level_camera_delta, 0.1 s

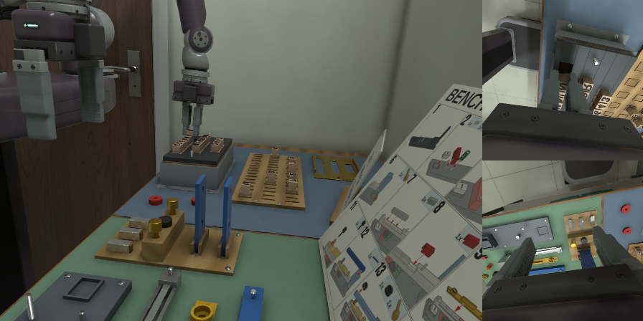R -210 93 427, 0 100 0, 14 0 99, 94. L -119 201 867, -6 100 -7, 99 5 -13, 16. Base. Camera 292, 2 30 95, 100 -5 0

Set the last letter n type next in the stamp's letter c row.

R500500500 L502503501502500499484 B500500500
